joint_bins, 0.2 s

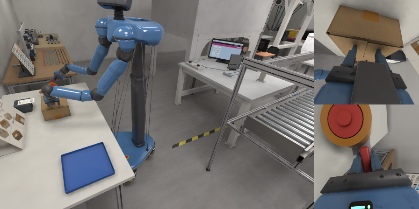R joints 55 26 65 45 -61 30, 552 -643 94, 79 -4 -61, 60 -9 79, 26. L joints -22 29 75 31 -89 116, 565 -109 122, 0 -56 -83, 100 -1 0, 56. Torso joints 682. Base. Camera 475 1246 870, -46 -71 -53, -86 51 6

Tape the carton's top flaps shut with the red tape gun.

130 126 135 148 123 73 1 128 128 129 128 128 128 152 128 128 128 128
